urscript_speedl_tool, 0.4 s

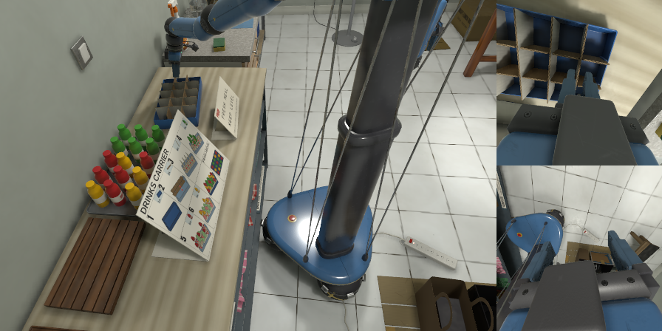R 685 787 1272, 0 100 0, 97 0 25, 94. L -397 837 1295, -20 98 -1, -3 0 100, 17. Base. Camera 1761, -5 76 65, 100 7 0

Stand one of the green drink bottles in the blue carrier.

speedl(in_tool([0.000, 0.000, 0.000, 0.00, 0.00, 0.00]), a=5) # right
rq_move(0) # right
speedl(in_tool([0.023, -0.029, -0.101, 0.00, 0.00, 0.01]), a=5) # left
rq_move(137) # left
set_base([0.000, 0.000, 0.000])
